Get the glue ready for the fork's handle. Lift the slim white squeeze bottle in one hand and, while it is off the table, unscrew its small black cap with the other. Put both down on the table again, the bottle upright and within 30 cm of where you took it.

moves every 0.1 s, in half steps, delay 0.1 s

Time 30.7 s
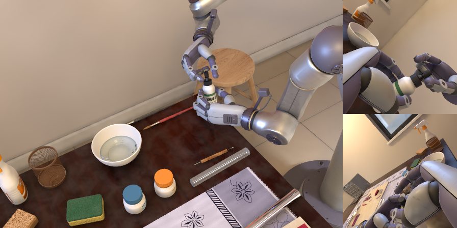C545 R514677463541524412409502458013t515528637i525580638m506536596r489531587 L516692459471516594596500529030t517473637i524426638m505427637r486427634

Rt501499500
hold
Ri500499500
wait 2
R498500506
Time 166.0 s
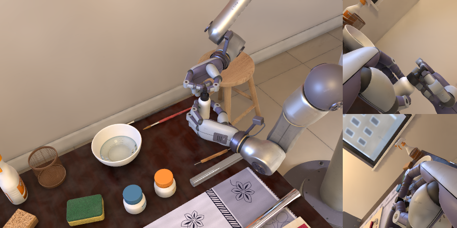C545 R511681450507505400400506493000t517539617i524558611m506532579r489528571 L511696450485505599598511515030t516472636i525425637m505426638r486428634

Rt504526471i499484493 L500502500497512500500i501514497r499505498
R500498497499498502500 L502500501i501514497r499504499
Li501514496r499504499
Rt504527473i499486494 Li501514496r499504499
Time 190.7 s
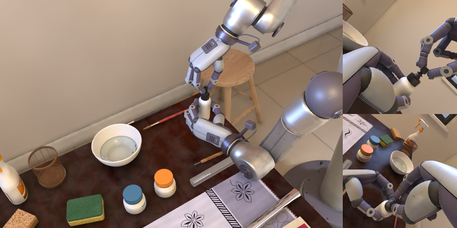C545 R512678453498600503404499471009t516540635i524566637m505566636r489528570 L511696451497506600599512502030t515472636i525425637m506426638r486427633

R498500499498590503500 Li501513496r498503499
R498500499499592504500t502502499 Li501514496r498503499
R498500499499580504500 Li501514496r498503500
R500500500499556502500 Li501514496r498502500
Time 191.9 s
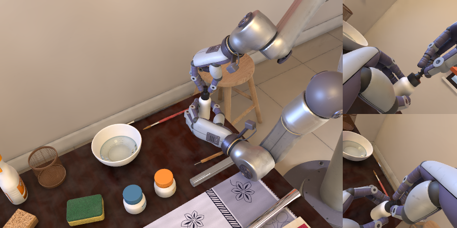C545 R512677453497600502413496548011t517535637i523563638m506563638r489531588 L511696451497506600599512502030t515473636i525425638m506426638r486427633

Ri499494500m500499500 Li501513496r498503499
Rt500505499i500499499m500499499r500500499 Lt503470490i501513496r498504499
Rt501510498i500498498m500498498r500499495 Li501513496r498504499
Rt501510498i500497498m500497498 Li501513496r498504499
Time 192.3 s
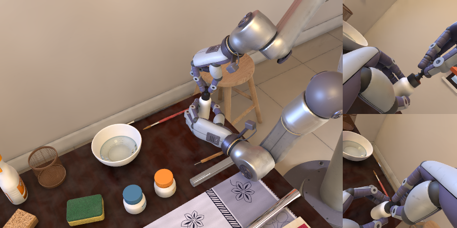C545 R512677453497600502413496548007t517536637i523559638m505561638r489531588 L511696451497506600599512502030t514473636i525426637m506426638r486427633

Rt500506498r500499495 Li501513496r498504499
R500500500501484498500t500506498i500495498m500496498r500499495 Li501513496r498503499
R500500500501458498500r500499495 Li501513496r498503499
R500500503501432498500t500507498r500499495 Li501513497r498503499
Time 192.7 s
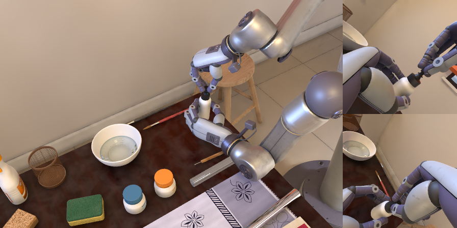C545 R512678453498600503408497540005t517539636i523559638m505561637r489530581 L511696451497506600599512502030t515473636i525425637m505426638r486427633

R502500501502412497500t500508498m500496498r500499495 Li501513497r498503499
R502498501501412498500t500510497i500495498m500495498r500499495 Li501513497r498503500
R502498501500428497500r500499495 Li501513496r498503500
R500500503500438497500r500500495 Lt503470490i501513496r498503500
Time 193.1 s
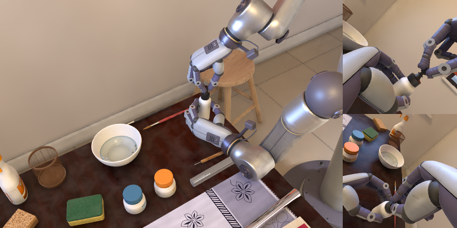C545 R512677453497600503402498481004t518539636i523559637m505560637r489528575 L511696451497506600599512502031t515473636i525425638m505426638r486427633

R499500502500440497500t499509497m500495497r500500496 Li501513496r498504499
R499498502500444497500 Li501513496r498504499
R499500502501444498500 Li501513496r498504499
R500498500501444498500 Li501514496r498503499
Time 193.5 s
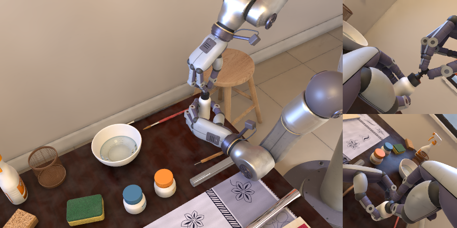C545 R512677453497600503420500441004t518539636i523559637m505560637r489528571 L511696451497506600599512502031t516473636i525425637m506426638r486427633

R500500500500442497500 Li501514496r498503499
R500498500501438496500 Li501514496r498502500
R500498500502436497500 Li501514496r498502500
R502498501501452498500 Li501514496r498502500
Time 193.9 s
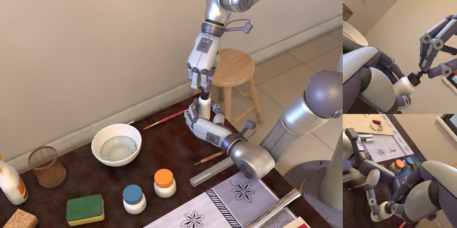C545 R512677453498600503453501412004t518539636i523559637m506560637r489528570 L511696451497506600599512502031t516473636i525425637m505426638r486428633

R502500501498478499500 Li501514496r498503499
Li501514496r498503499
Rt497507498i500496498m500497499 Li501514496r498503499
Rt497505498m500498499 Li501514496r498502500
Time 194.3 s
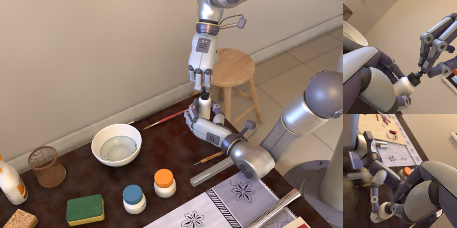C545 R512677453497600502467501405004t518539636i523559637m505560637r489528570 L511696451497506600599512502031t516473636i525425637m506426638r486428633

Rt499502499i500498499m500499499 Li501514496r498502500
Rt501500500i500500501m500500499 Li501514496r498502500
Rt501499500i500501500m500501499 Li501514496r498503499
Rt501499500i500502500m500501500 Li501514496r498503499
Rt500498500i500503500m500502500 Li501514496r498503499
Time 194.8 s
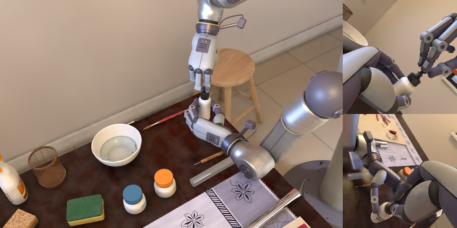C545 R512677453498600502467501406006t518538636i523560638m506561637r489528570 L511696451497506600599512502031t516473636i525425637m506426638r486428633

Rt500496500i500504500m500504500 Li501514496r498502500
Ri500504500 Li501514496r498502500
Ri501506500m500505500r500500507 Li501514496r498503500
Rt499500500m500504501r500501510 Li501514496r498503499
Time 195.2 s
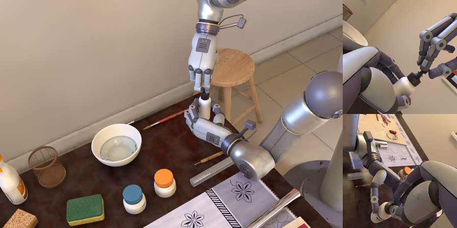C545 R512677453498600502467501406014t518534636i524564638m505565637r489528570 L511696451497506600599512502031t516473636i525425637m506426638r486427634

R500500500500502500500r500501510 Li501514496r498504499
R500500500500520500500i500502500r500502510 Li501514496r498504499
R500500500502548501500r500502508 Li501514496r498503499
R500500500502562501500 Li501514496r498503499
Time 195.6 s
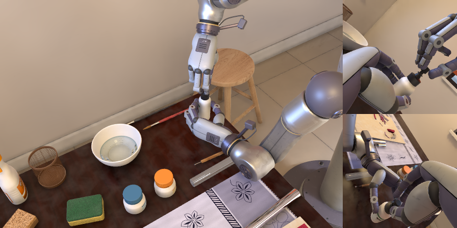C545 R512677453498600502461501408018t517534636i524569638m505569637r489529582 L511696451497506600599512502031t516473636i525425637m506426638r486428633

R499500502499560502500r500501503 Li501514496r498503499
R499500502498558503500 Li501514496r498503499
R500500500500556503500r500500501 Li501514496r498503500
R500500497500556503500 Li501514496r498503500
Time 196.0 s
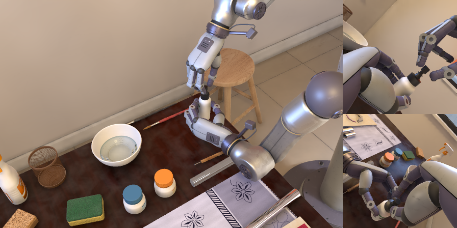C545 R512677454499600503425501434018t517534636i524570638m505569637r489531588 L511696451497506600599512502031t516473636i525425637m505426638r486428633

R500500497499558504500 Li501514496r498503499
R500500497498560503500 Li501513496r498504499
R498500499498566503500 Li501513496r498504499
R497502500498584503500 Li501513496r498503499
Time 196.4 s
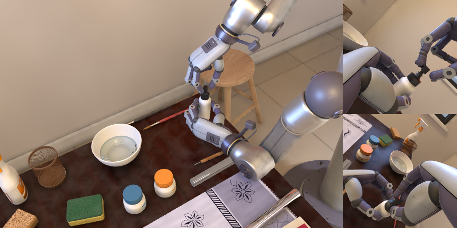C545 R512677453499600503404499472018t517534636i524570638m506569637r489531588 L511696451497506600599512502031t516473636i525425637m506426638r486428633

R498500499499594504500 Li501513496r498503499
R498500499499586504500 Li501513497r498503499
R501500498499568502500 Li501513497r498503499
R500500500500536500500 Li501513497r498503499
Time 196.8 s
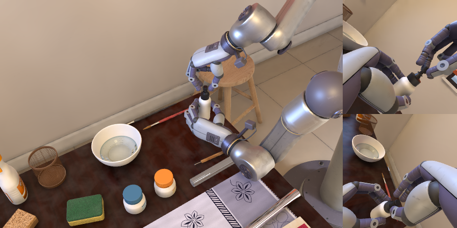C545 R512677453497600502406497535018t517534636i524570638m506569637r489531588 L511696451497506600599512502031t516473636i525425637m506426638r486428633

Li501514496r498503499
Li501514496r498502500
Rt500502500i500497500m500497500 Li501514496r498502500
Rt500503500i500496500m500496500 Lt502469489i501514496r498502500
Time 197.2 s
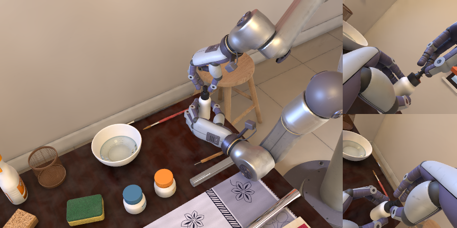C545 R512677453498600502413497549018t517534636i524570638m506569637r489531588 L511696451497506600599512502031t516473636i525425637m506426638r486428633

Ri500496500m500496500 Li501513496r498503499
Rt500503500i500496500m500496500 Li501513496r498504499
Ri500496500m500496500 Li501514496r498503499
Rt499503500i500496500m500496500 Li501514497r498503499
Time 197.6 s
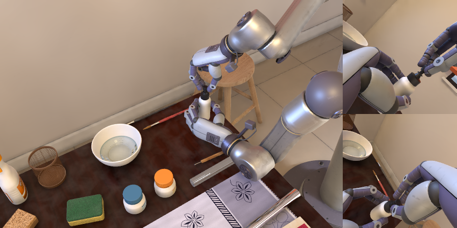C545 R512677453498600502413497549011t517537636i524565638m506564638r489531588 L511696451497506600599512502030t516472636i525425637m505426638r486428633

Ri500496500m500496500 Li501514497r498503499
Rt500498500i500501500m500496500 Li501514496r498503499
Rt501500500i500499500m500500499 Li501514496r498503500
Rt501506499i500497499m500499499r500500499 Li501514496r498503500
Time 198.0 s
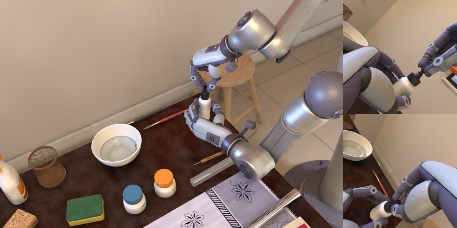C545 R512677453498600502413497549007t516538637i523563638m506560638r489531588 L511696451497506600599512502030t516472636i525425638m506426638r486428633

Rt501510497i500494498m500497498r500498495 Li501514496r498503499
Rt500506498i500496498m500498499 Li501514496r498504499
R500500500500492500500m500497499r500499495 Li501514496r498504499
R500500500501468498500t500506499i500496499r500499495 Li501514496r498503499
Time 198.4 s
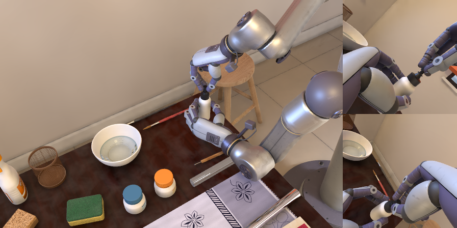C545 R512677453498600502412497548005t517539636i523562638m506560637r489529584 L511696451497506600599512502030t516472636i525425637m505426638r486428633

R502500501501442498500t500508498i500495499r500499495 Li501514496r498503499
R502500501501418498500t500509498m500497499r500499495 Li501514496r498503499
R502500501502408497500t500510497i499494498m500496498r500499495 Li501514496r498503499
R502498501500418497500t500511496i499493497m500495497r500499495 Li501514496r498503500
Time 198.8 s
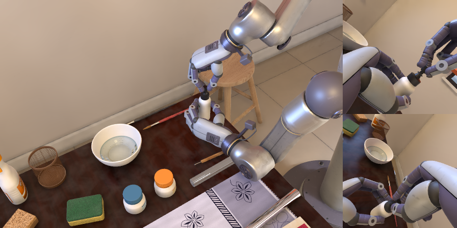C545 R512677453498600503400498502004t517540636i523562638m506559637r489528578 L511696451497506600599512502030t516472636i525425637m505426638r486428633

R500498500500434497500r500499495 Li501514496r498503500
R499500502501440498500i499492497m500494497r500500496 Li501514496r498503499
R499500502501440498500t500511497m500495498r500501497 Li501514496r498504499
R500498503500442497500r500501498 Li501514496r498504499
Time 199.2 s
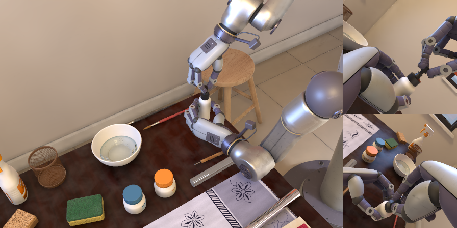C545 R512677453498600503412500453003t517540636i523562638m506559637r489527572 L511696451497506600599512502030t516472636i525425637m506426638r486428633

R500500500500442497500 Li501514496r498503499
R500500500502442497500 Li501514496r498503499
R501498498502440497500 Li501514496r498503499
R503498500500438497500 Li501514496r498503500
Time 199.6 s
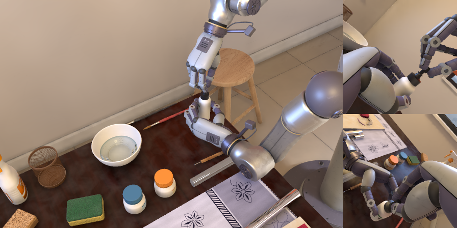C545 R512677453498600503441501420003t517540636i523561638m505559637r489528571 L511696451497506600599512502030t516472636i525425637m505426638r486428633

R502500501500448497500 Li501514496r498503500
R502500501501472498500 Li501514496r498503499
Li501514496r498504499
Li501514496r498504499
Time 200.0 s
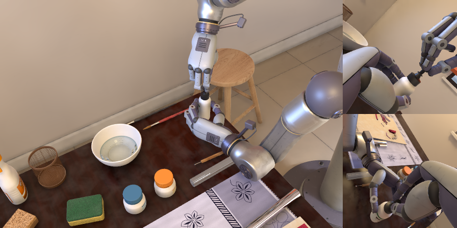C545 R512676453497600503467502406003t517540637i523561638m506559637r489528571 L511696451497506600599512502030t516472636i525425637m506426638r486428633

R500502500 Li501514496r498503499
Li501514496r498503499
Li501514496r498503499
R500498500 Li501514496r498503499
R500496500t499510496i499493498m500496498 Li501514496r498503499
R501492498t499510497i500494498 Li501514496r498503499
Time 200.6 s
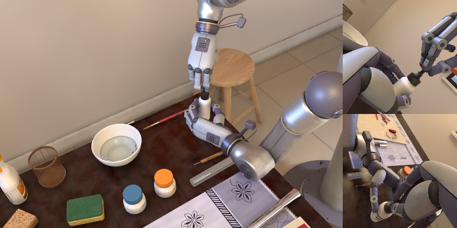C545 R512676453498600503466502406003t517540636i523561638m505559637r489528571 L511696451497506600599512502030t516472636i525425637m506426638r486428633

R501490498 Li501514496r498503500
R500488500 Li501514496r498502500
R500486500 Li501514496r498503500
R501486498 Li501514496r498504499
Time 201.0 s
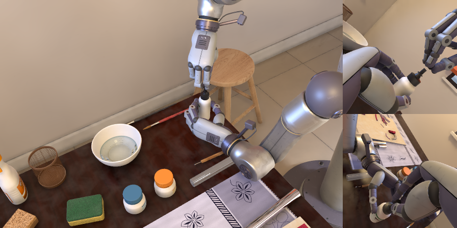C545 R512674453498600503466502406003t517540637i523561638m506559637r489528571 L511696451497506600599512502030t516472636i525425637m506426638r486427634

R502486501 Li501514496r498504499
R500492500 Li501514496r498504499
R500496500 Li501514496r498503499
Li501514496r498503499
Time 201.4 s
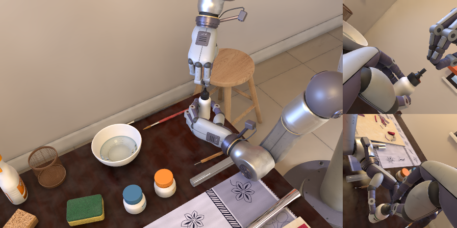C545 R512672453498600503466502406003t517540637i523561638m505559637r489528571 L511696451497506600599512502030t516472636i525425637m505426638r486428634

Li501514496r498503499
Li501514496r498503499
R499500502498506499500 L501500498500492500500i501514496r498503499
R495500504498516499500 L504500498500484500500i501514496r498503499
R490500507498524499500 L504498498500478500500i501514496r498503499
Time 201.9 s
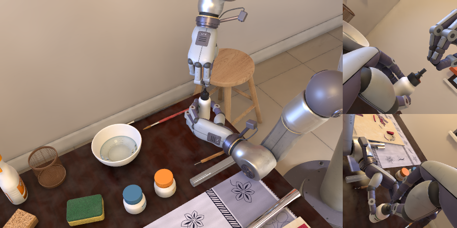C545 R512672453499600503463502407003t517540637i523561638m505559637r489528571 L511696451493506600599512506030t516472636i525425637m505426638r486428633

R487500511497528500500 L505498496501472498500i501514496r498503500
R482502514497528500500 L507500498501470498500i501514496r498502500
R477502518497528500500 L507500498501468498500i501514496r498503500
R474510518500526500500 L506500499500466497500i501514496r498504499
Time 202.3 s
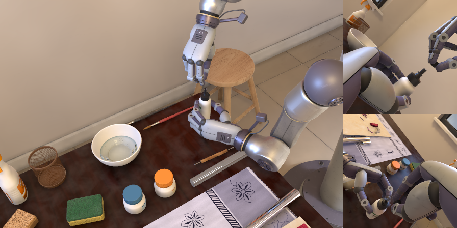C545 R509672456500600501445501417003t517540637i523561638m505559637r489528571 L512696450472506596596511527030t516472636i525425637m505426638r486427634

R471512519500524500500 L507500500500466497500i501514496r498504499
R473522517498520499500 L506500499500466500500i501514496r498504499
R474530516499514502500 L506502499500466500500i501514496r498504499
R477542511499508502500 L506504499501466498500i501514496r498504499
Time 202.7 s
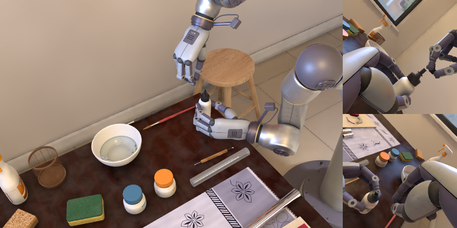C545 R503676460500600500432500427003t517540637i523561638m505559637r489528571 L512696448448507585585510551030t516472636i525425637m506426638r486428634

R482550507500506500500 L506504499501468498500i501514496r498504499
R486558505 L504506501501466498500i501514496r498504499
R490562500 L503508500501466498500i501514496r498503499
R490566500 L503512502501466498500i501514496r498504499
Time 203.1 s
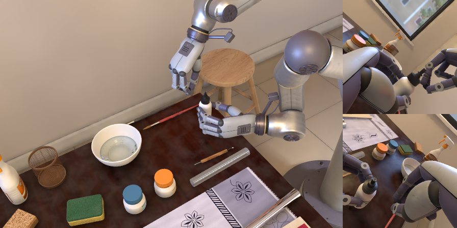C545 R499687461500600500429500429003t517540637i523561638m505559637r489528571 L513697447428509569570509571030t516472636i525425637m505426638r486428634

R492568497 L503514502500466500500i501514496r498503499
R495564496 L503516502500470500500i501514496r498503499
R498564496t500510497m500497499 L502516501501474498500i501514496r498503499
R500556497 L502516501501480498500i501514496r498503499
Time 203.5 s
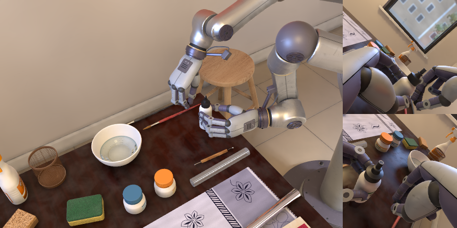C545 R498702461500600500429500429003t517540637i523561638m505559637r489528571 L513701446414509550551509586030t516472636i525425637m505426638r486428633

R500550497 L499518502500486500500i501514496r498503499
R500542497 L499518502i501514496r498503499
R501538498 L500516500i501514496r498503499
R501526498 L500512500i501514496r498503500
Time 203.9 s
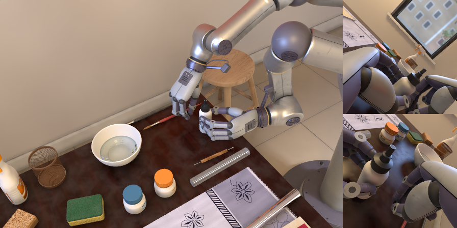C545 R498712460500600500429500429004t517540637i523561638m506559637r489528571 L513704446410510543543509590030t516472636i525425637m505426638r486428633

R500522500 L500510500i501514496r498502500
R500514500 L500506500i501514496r498503500
R500508500 Li501514496r498504499
L500502500i501514496r498504499
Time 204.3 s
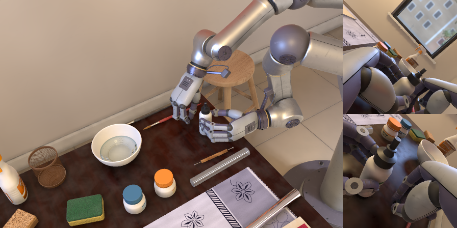C545 R498717460500600500429500429004t517540637i523561638m505559637r489528571 L513706446410510543543509590030t516472636i525425637m506426638r486427634

R500502500 Li501514496r498504499
L500500500i501514496r498504499
Li501514496r498503499
Li501514496r498503499
R500502500 Li501514496r498503499
R500504500 L500502500i501514496r498503499
